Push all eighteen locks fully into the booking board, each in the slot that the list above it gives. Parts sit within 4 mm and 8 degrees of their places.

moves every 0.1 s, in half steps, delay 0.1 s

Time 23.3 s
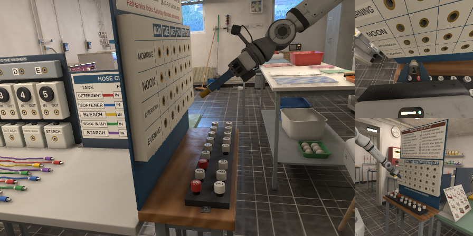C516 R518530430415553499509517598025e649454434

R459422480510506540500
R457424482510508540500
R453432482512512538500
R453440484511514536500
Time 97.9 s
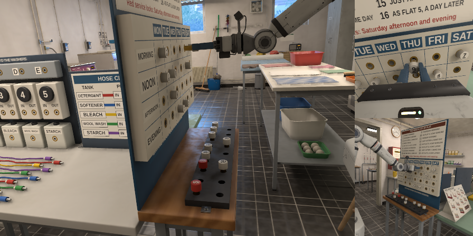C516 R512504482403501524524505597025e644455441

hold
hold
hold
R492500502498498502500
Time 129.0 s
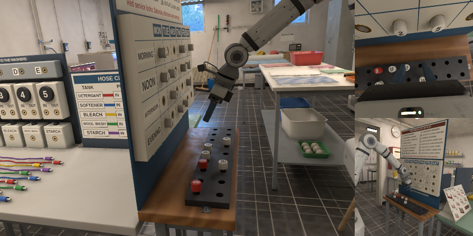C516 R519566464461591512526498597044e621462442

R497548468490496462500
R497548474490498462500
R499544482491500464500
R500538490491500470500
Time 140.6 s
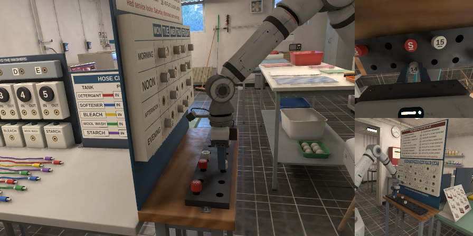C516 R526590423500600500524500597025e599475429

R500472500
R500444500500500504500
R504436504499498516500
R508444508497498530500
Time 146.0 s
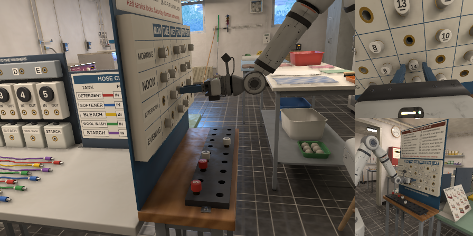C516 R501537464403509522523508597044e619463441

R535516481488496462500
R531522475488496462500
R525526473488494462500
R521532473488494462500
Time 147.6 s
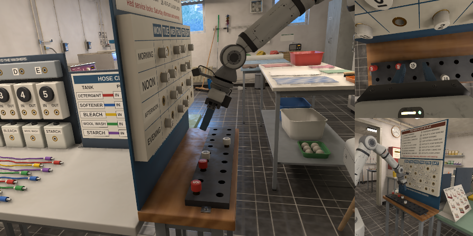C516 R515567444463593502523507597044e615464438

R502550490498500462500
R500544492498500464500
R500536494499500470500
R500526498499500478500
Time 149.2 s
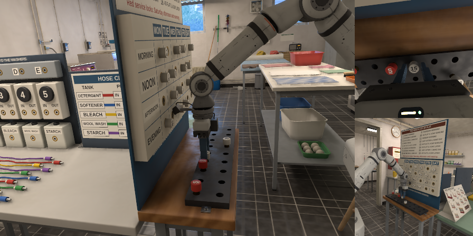C516 R515590441500600500524500597037e592480438

hold
R500500500500500500463
hold
hold
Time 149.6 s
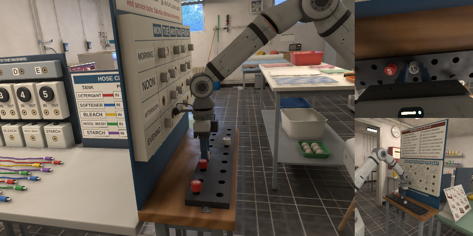C516 R515590441500600500524500597026e592480438

hold
R500494500
R500470500
R500444500500500504500
R506434506505498516500
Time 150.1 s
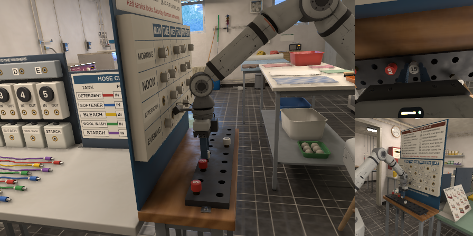C516 R515588441500600500524500597025e593480438

R510440512509496530500
R515444521511498536500
R517440533512500538500
R516438547510502540500
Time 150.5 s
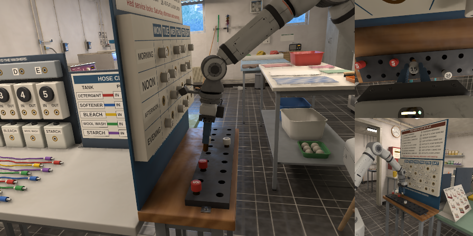C516 R516576443483598505522499597025e605470437

R516436555510502540500
R517436563508506538500
R517436569508506538500
R515434577510508540500
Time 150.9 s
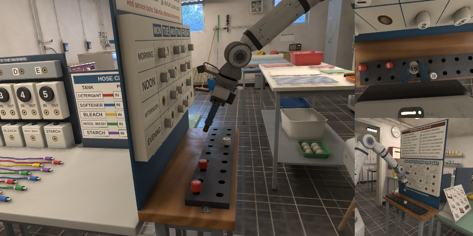C516 R520563454457590512525499597025e623461439

R515434579510508540500
R514434584510508538500
R512434588510508538500
R510434592510510538500
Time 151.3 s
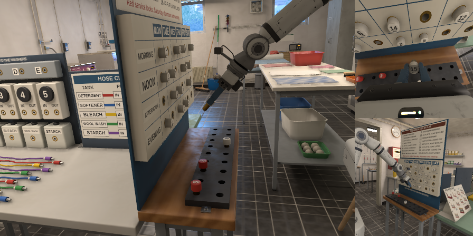C516 R523550470435574520529500596025e637456440

R510436594510510538500
R508436600512508538500
R506436602512506540500
R504438602514504539500
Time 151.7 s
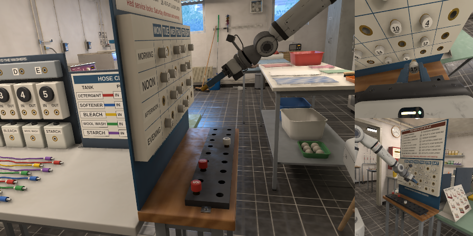C516 R525537488420553528535502594025e644455442

R500442598514504539500
R494448592514500539500
R490458585512496538500
R487470569509492534500
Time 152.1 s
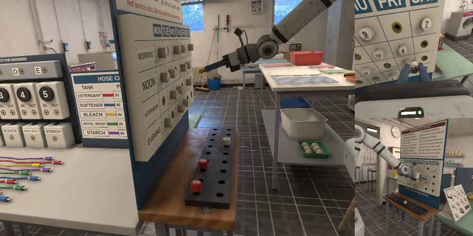C516 R525525508409526533535504594025e642456447

R486480551507490530500
R487488531505490524500
R489496518505490516500
R492498508502494510500
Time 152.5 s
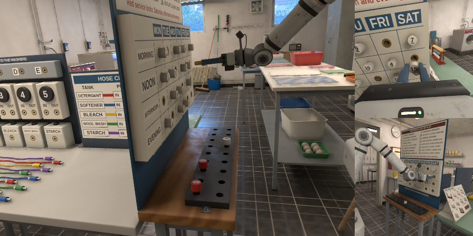C516 R522520519404505528528505596025e634459456

R496500504500496506500
hold
R500500500
hold
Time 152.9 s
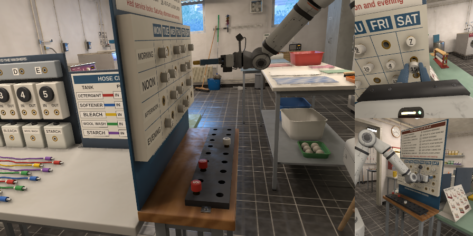C516 R521520520403500524524505597025e632461459

hold
R490502502500498502500
R478504507498496502500
R468506509498496502500
R466500509
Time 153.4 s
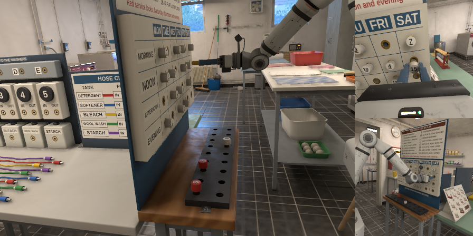C516 R519521521403500523523506597025e630462461

R466500507
R466500509
R474500507
R482500505
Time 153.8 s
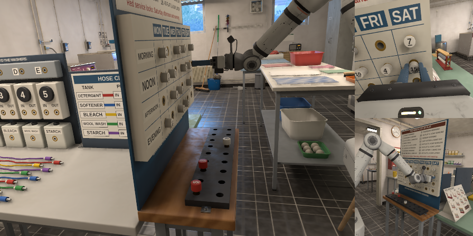C516 R512521523402499522522506597025e626464464

hold
hold
R496500502500500500512
hold
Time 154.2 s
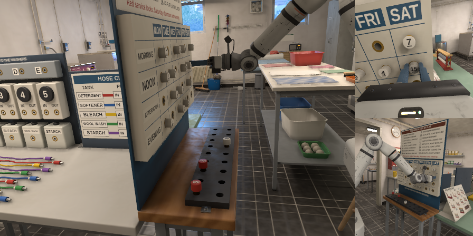C516 R510521523402499522522506597025e624465464

hold
hold
R504498498500502500507
R522500495500508490500
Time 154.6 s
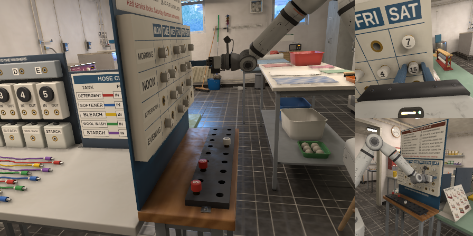C516 R510521524402499522522506597037e624465464

R540502488499516480500
R551502480499520472500
R549510472497518466500
R542524462494516462500
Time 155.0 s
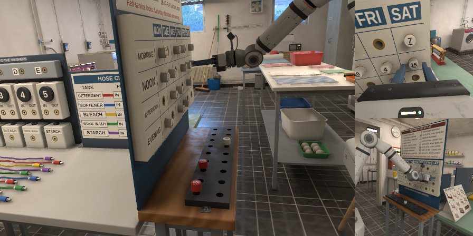C516 R516521521405511531531504595044e631460458

R540534450494512462500
R538546440492508462500
R533554435490504460500
R529558429488502460500
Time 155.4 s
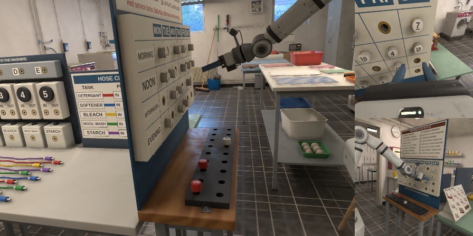C516 R525528512415535538540498591044e640456448

R527562427488500460500
R523564427488496460500
R519568429488494460500
R517568429488494460500
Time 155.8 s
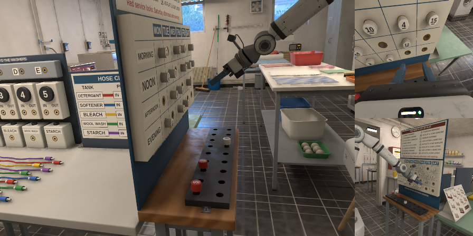C516 R530540498428560535539494592044e643455443

R517568431486494461500
R515564435486492463500
R511564439486492463500
R510564446486492463500
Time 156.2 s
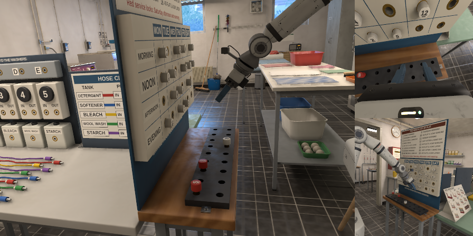C516 R534554484446580526534492594044e638456443

R510562450486494463500
R510560456486494463500
R508558460484494463500
R505558468482496463500
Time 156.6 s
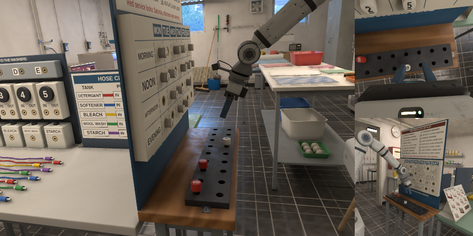C516 R536567474468593516527493596044e628459444

R503554476482498463500
R503546484485498469500
R502534490489498476500
R502522496491500486500
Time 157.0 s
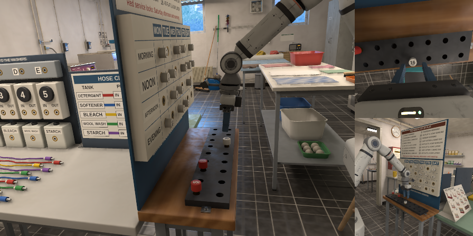C516 R536578469493600504524498597044e614466447

R500512498496500492500
R500504500498500496500
hold
hold
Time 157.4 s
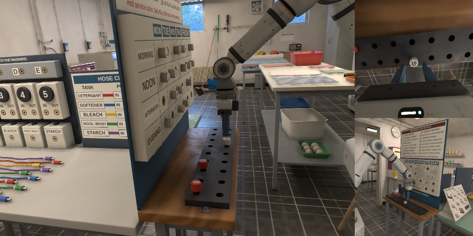C516 R536581468500600500524500597044e609468448

hold
R502522500
R502544500500500500493
R500548500
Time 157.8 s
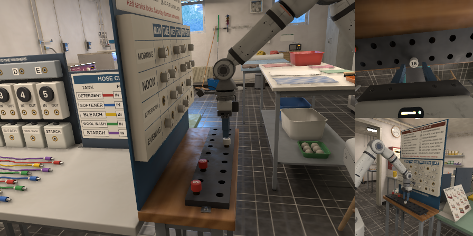C516 R537584468500600500524500597044e609469449

R500534500
R500516500
R502506500
hold
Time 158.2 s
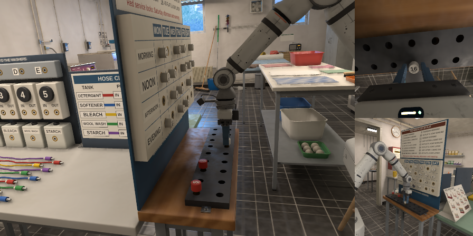C516 R536590468500600500524500597037e605471450

R500500500500500500463
hold
hold
hold
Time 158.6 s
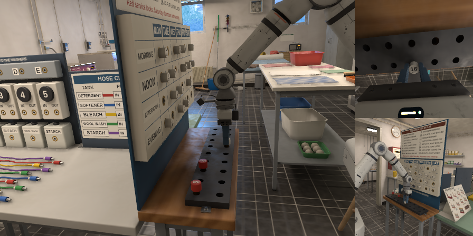C516 R536590468500600500524500597025e605471450

R500494500
R500470500
R502446500502500504500
R504440500507500516500
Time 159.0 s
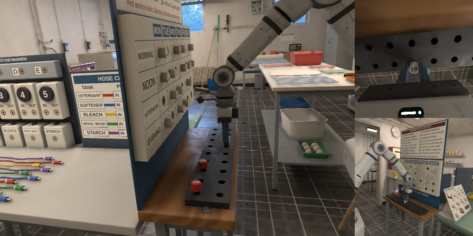C516 R536587468500600500524500597025e606471449

R508450500511500528500
R506458504511498536500
R504460510514498537500
R501460516514500537500
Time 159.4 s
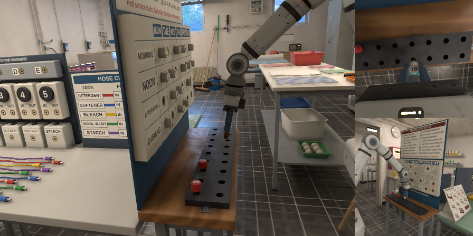C516 R537577468480598507523498597025e618463446

R499462518512502538500
R497462522512502538500
R493464526512502538500
R489464530512502538500
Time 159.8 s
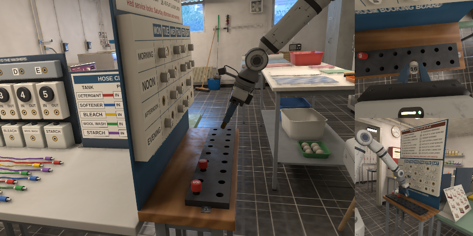C516 R537569472455588516525495597025e631458443

R487466535512502538500
R484466537510504538500
R482468541510504538500
R478470543510502540500
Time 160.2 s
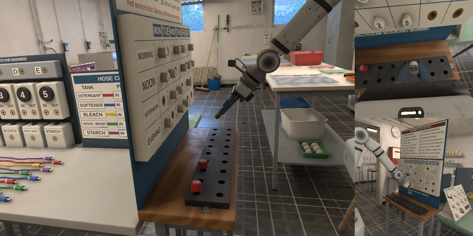C516 R534562479434572523528495596025e637457443

R476472545510502540500
R472474545510502540500
R470476545510502540500
R470478545508500540500
